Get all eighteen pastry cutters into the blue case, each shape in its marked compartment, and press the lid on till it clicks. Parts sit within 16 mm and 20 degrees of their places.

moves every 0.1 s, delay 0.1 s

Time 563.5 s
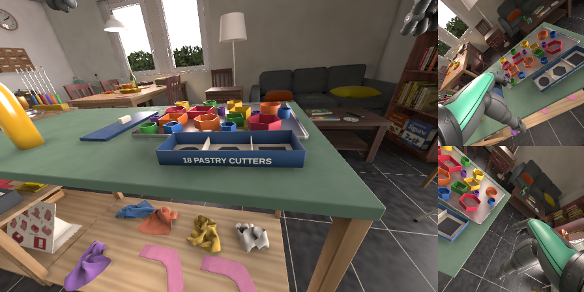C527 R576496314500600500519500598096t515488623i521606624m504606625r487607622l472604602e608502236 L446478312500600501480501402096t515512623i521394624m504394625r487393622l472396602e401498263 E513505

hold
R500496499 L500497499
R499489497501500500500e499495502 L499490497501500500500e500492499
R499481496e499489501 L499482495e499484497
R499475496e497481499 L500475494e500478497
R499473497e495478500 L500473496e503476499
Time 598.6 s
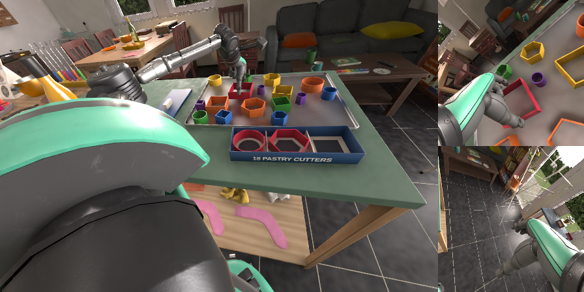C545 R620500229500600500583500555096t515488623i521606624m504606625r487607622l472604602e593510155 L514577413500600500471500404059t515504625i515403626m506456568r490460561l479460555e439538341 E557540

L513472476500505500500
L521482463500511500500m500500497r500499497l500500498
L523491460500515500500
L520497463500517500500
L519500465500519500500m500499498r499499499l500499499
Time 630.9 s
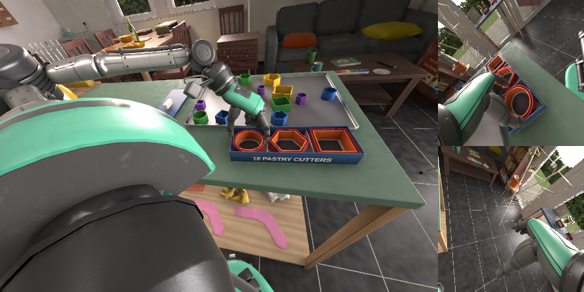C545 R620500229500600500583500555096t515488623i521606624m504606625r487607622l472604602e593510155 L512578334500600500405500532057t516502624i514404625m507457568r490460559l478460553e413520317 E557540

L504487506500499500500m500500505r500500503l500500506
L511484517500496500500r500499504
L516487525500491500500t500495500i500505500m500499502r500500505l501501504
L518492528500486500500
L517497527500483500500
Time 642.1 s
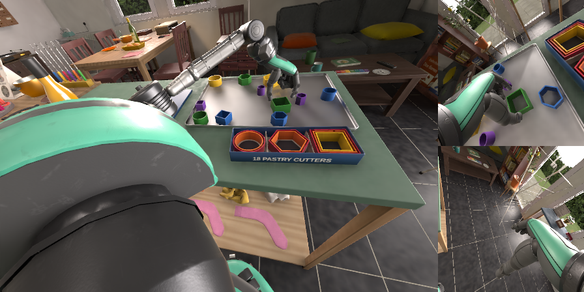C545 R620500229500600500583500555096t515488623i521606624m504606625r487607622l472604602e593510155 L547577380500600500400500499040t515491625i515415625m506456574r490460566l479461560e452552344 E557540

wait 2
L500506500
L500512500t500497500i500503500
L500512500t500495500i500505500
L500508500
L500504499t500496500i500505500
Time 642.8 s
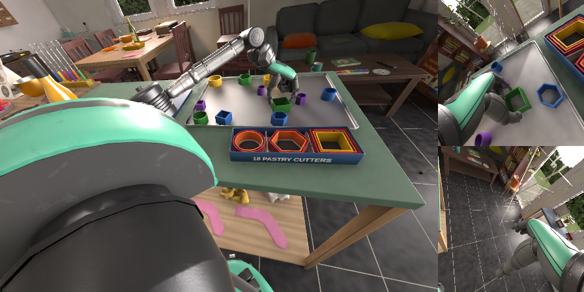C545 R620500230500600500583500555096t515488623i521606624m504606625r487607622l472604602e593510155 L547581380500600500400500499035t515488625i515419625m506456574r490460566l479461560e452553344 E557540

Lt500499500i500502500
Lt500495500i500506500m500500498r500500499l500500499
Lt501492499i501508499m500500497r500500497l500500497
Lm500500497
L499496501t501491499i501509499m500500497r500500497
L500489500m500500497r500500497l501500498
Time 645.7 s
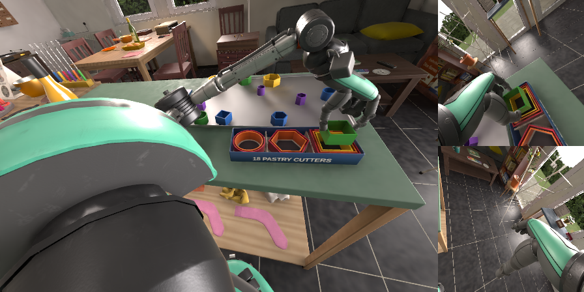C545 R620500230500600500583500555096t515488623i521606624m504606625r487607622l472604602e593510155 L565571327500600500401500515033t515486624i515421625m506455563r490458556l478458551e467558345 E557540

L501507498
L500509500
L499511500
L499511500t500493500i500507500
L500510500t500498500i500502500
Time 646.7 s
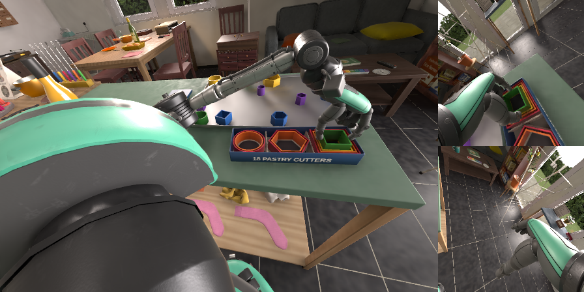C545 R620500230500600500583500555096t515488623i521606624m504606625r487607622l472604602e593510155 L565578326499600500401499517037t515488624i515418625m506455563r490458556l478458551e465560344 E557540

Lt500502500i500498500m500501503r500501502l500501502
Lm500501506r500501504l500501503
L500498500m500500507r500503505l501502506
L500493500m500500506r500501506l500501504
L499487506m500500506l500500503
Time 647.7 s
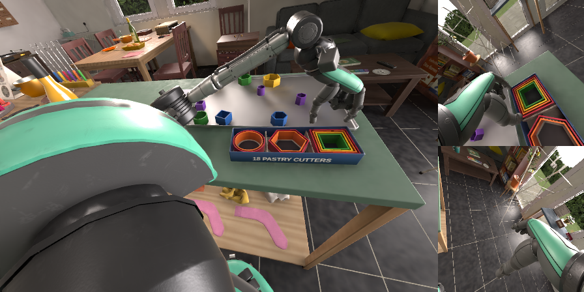C545 R620500230500600500583500555096t515488623i521606624m504606625r487607622l472604602e593510155 L563571341500600500400500507046t515495624i515411625m506456574r490460565l478460558e463556345 E557540

L493500547500482500500i500499500
L494500546501482500500l501501501
L494500546501482500500
L494500546501482500500
L494500546501482500500
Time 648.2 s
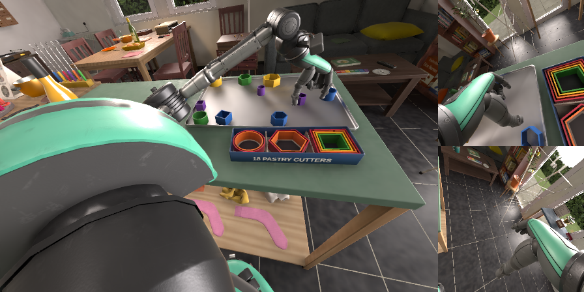C545 R620500230500600500583500555096t515488623i521606624m504606625r487607622l472604602e593510155 L560571366500600500403500474049t515497624i515410625m506456574r490460566l479461559e461554345 E557540

L494500546501481500500
L494500546500481500500
L494500546500482501500
L495500546501482501500
L495500546501482500500e514494502
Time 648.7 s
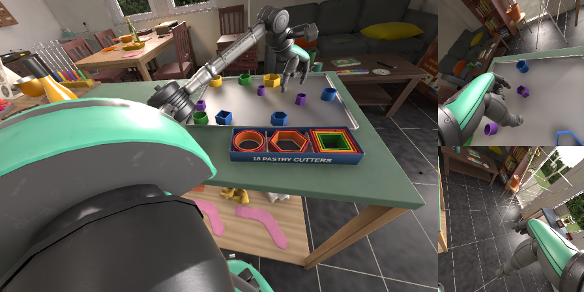C545 R620500229500600500583500555096t515488623i521606624m504606625r487607622l472604602e593510155 L556571391500600499418499443049t515497624i515410625m506456574r490460566l479461559e467554346 E557540

L494500545501482500500
L494500545501482500500
L495501546501482500500
L495502548501483500500
L496504546501486501500
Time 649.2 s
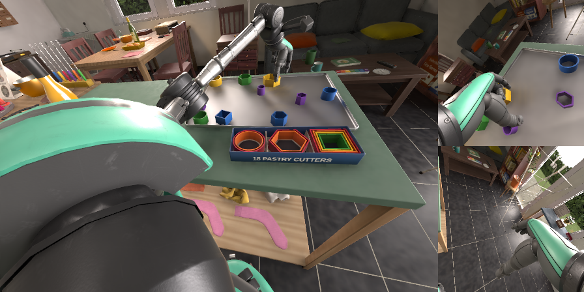C545 R620500229500600500583500555096t515488623i521606624m504606625r487607622l472604602e593510155 L553571416500600499441499419049t515497624i515410625m506456574r490460566l479461559e479549346 E557540

L496508541502491501500
L497510530502495500500
L498510516
L500508506
L500504502
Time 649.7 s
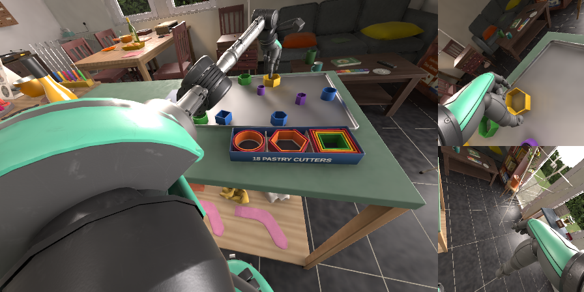C545 R620500229500600500583500555096t515488623i521606624m504606625r487607622l472604602e593510155 L550576432500600500451500413049t515497624i515410625m506456574r490460566l479461559e490544344 E557540

L500501501
hold
L501500500
hold
hold
hold
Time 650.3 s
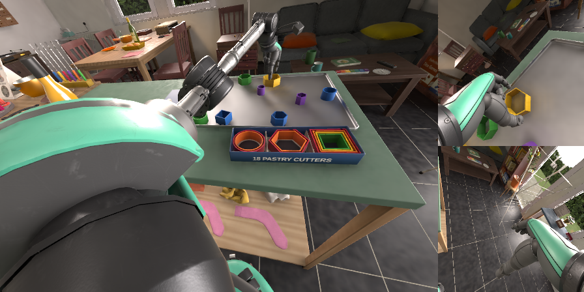C545 R620500229500600500583500555096t515488623i521606624m504606625r487607622l472604602e593510155 L551577433500600500451500413049t515497624i515410625m506456574r490460566l479461559e491544344 E557540

L499500502
L498502504
L499506503
L500510501t500497500i500502500
L499510500t500495500i500504500
L499507500i500504500
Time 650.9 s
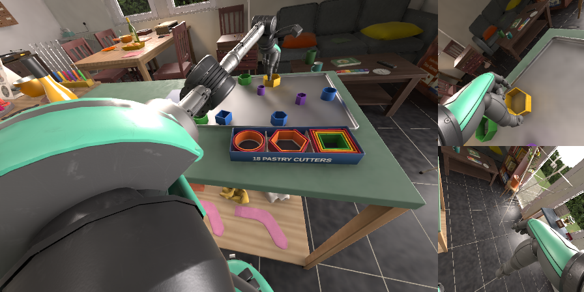C545 R620500229500600500583500555096t515488623i521606624m504606625r487607622l472604602e593510155 L550580434500600500451500413047t515496624i515411625m506456574r490460566l479461559e491545344 E557540

L500504500t500495500i500504500
Lt500498500
Lt501494500i501507500m500500498r500500498l500500498
Lt501492500i501508500m500500497r500500497
L499499500t501490500i501509500m500500497l501500497
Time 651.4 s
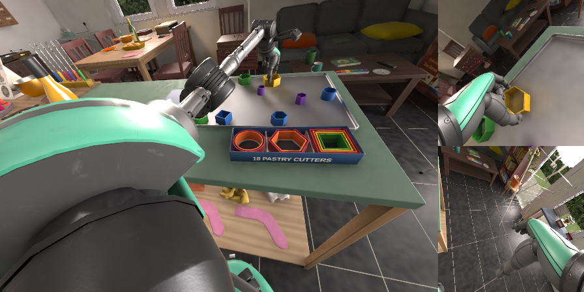C545 R620500229500600500583500555096t515488623i521606624m504606625r487607622l472604602e593510155 L550581434500600500451500413042t515492624i515414625m506456572r490460565l479461558e491545344 E557540

L499494500t500490500m500500497r500500497
L499488499i500509500m500500497r500500497l501499497
L500476496m500500497
L499468491500501500500m500500497r500500497l500500498
L498474479500505500500m500500497r500500497l500500498
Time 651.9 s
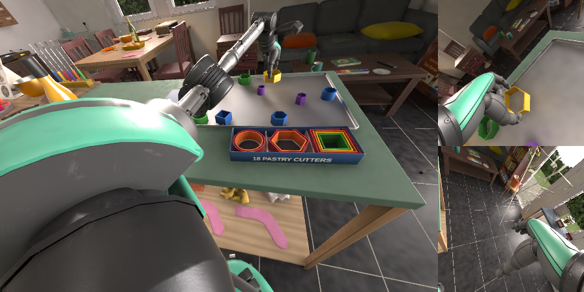C545 R620500229500600500583500555096t515488623i521606624m504606625r487607622l472604602e593510155 L550572432500600500451501413041t515492625i515415625m506456568r491460561l479460554e490543345 E557540

L495486468500509500500
L494493463499512500500m500500497r499499497l500499498e459516504
L494497463499516500500e463510503
L495499464499518500500
L496500465499519500500m500499498r500499499l500499499
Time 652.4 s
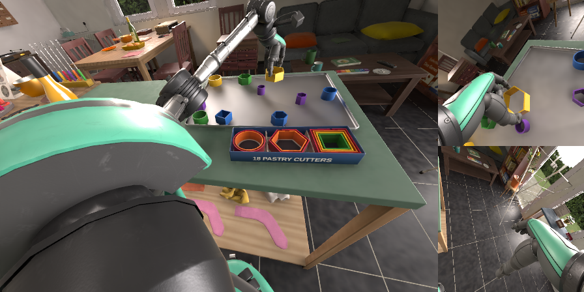C545 R620500229500600500583500555096t515488623i521606624m504606625r487607622l472604602e593510155 L548568414500600501432501427041t515492625i515415625m506456564r490459557l479459552e470550346 E557540

L496499466499520500500
L495500466499520499500
L495500466498519499500r500499499
L496500467498519500500
L496499467499520500500
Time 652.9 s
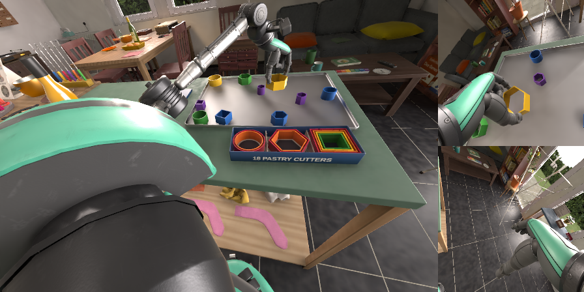C545 R620500229500600500583500555096t515488623i521606624m504606625r487607622l472604602e593510155 L546568396500600501411500455042t515492625i515415625m506455562r490458556l478459551e458551345 E557540

L496499467499520499500
L495499467499519499500
L495500467499519500500
L496500466499519500500
L496500466499519499500e487493497
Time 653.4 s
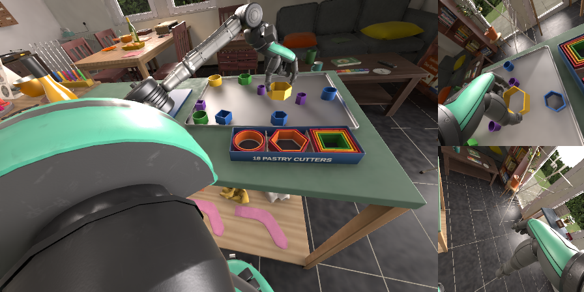C545 R620500229500600500583500555096t515488623i521606624m504606625r487607622l472604602e593510155 L544568378499600501401500489042t515492625i515415625m506455562r490458556l478459551e450549344 E557540

L496499467499519499500e487492497
L496499467500519499500
L496500467500519500500
L496499467499519500500
L496499467499519500500
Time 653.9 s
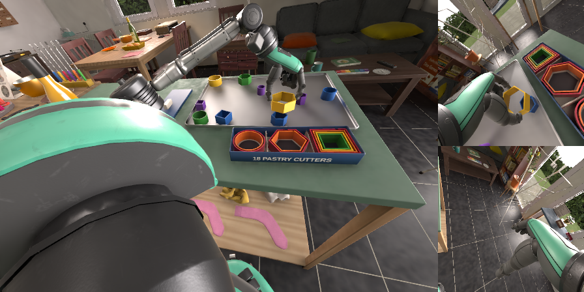C545 R620500229500600500583500555096t515488623i521606624m504606625r487607622l472604602e593510155 L542568360500600501403500524042t515492625i515415625m506455562r490458556l478459551e445546343 E557540

L496499467499519500500
L496499466499519500500
L496500465499519500500
L495501463500517500500
L495502462500514500500
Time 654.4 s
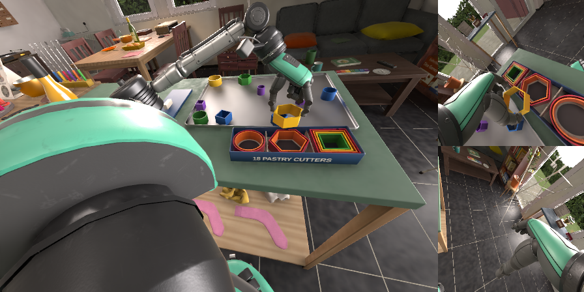C545 R620500229500600500583500555096t515488623i521606624m504606625r487607622l472604602e593510155 L540569341500600501417499555042t515492625i515415625m506455562r490458556l478459551e445547342 E557540

L496503467499509500500
L497504478499504500500
L498504489
L500502495
hold
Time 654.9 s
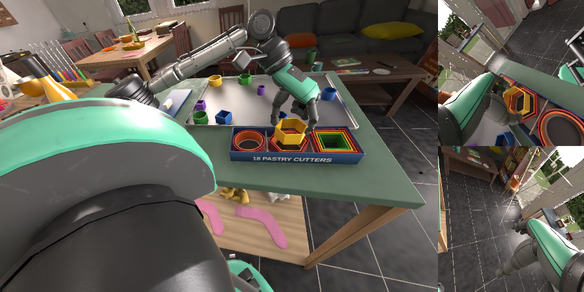C545 R620500229500600500583500555096t515488623i521606624m504606625r487607622l472604602e593510155 L539571331500600500422500562042t515492625i515415625m506455562r490458556l478459551e443546342 E557540

hold
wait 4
L499502499500501500500
L498504499
L499507499
L499509499
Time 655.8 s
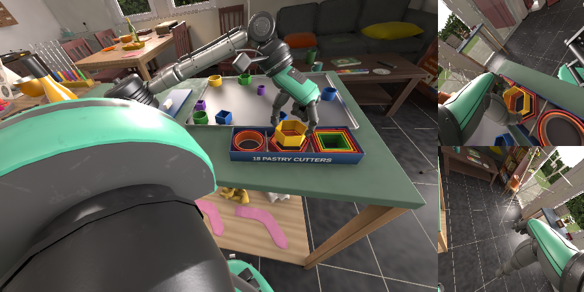C545 R620500229500600500583500555096t515488623i521606624m504606625r487607622l472604602e593510155 L538572330500600500422500563042t515492625i515415625m506455562r490458556l478459551e442545342 E557540

L500511500
L500511500t501493500i501507500r500499500
L500509500t500498500i500502500r500499500
L500506500t500501500i500499500r500501500
L500503500t500501500i500499500r500501500
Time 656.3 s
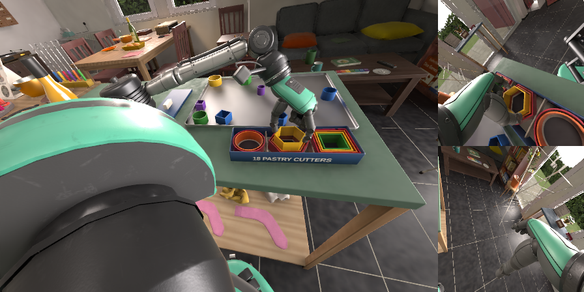C545 R620500229500600500583500555096t515488623i521606624m504606625r487607622l472604602e593510155 L539577330500600500422500563043t515492625i515414625m506455562r490457556l478459551e441545341 E557540

Lt500502500i500498500
Lt500502500i500498500
Lt500503500i500498500
Lt500502500i500498500m500501502r500500501l500501501
Lm500501506r500502503l501502503
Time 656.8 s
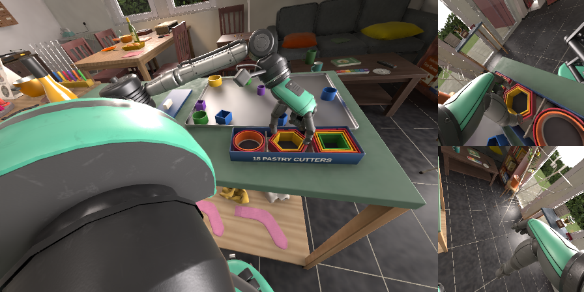C545 R620500229500600500583500555096t515488623i521606624m504606625r487607622l472604602e593510155 L539578330500600500422500563047t515495625i515411625m506455562r490458556l478459551e441545341 E557540

L499497500m500500507r500501506l500502505
L499493500m500500506r500501504l500501503
L497488503500499500500m500500506r500500503l500500502
L490485511500496500500m500501505r500500502l501500502
L484486517500491500500t500497500i500504500r500500505l501500504
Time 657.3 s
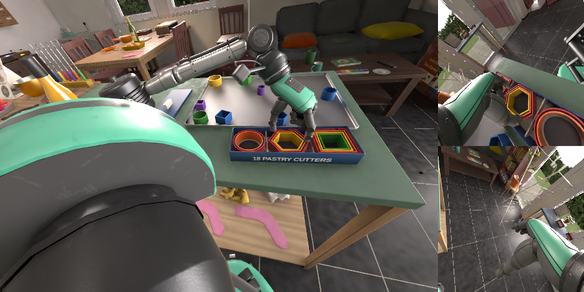C545 R620500229500600500583500555096t515488623i521606624m504606625r487607622l472604602e593510155 L537574331500600500421500562048t515496625i515410625m506456572r490460562l478461556e439542341 E557540

L483491519500486500500t500491500i500510500
L485495518500483500500t500498500i500503500e477456482
L487497517500482500500t500493500i501506500m500500498r500500499l500500499
L488498516500481500500t500499500i500503500m500500501r499500500l500500501
L488500517500481500500t500497500i500505500m500500501
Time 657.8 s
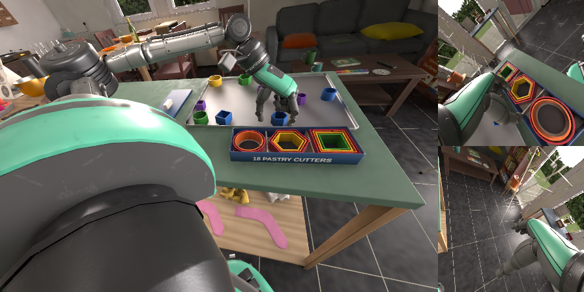C545 R620500230500600500583500555096t515488623i521606624m504606625r487607622l472604602e593511155 L530571341500600500407500538038t515490625i515417625m506457573r490460565l479461559e427521331 E557540

L489500517500482500500t500497500r500500501l500500501
L489500517500482500500t500501500i500501500
L488500517500482500500t500496500i500505500m500500499r500500499l500500499
L488500516501482500500t500498500i500501500m500500499r500501500l501500500
L488499516501482500500t500496500i500504500r500500499
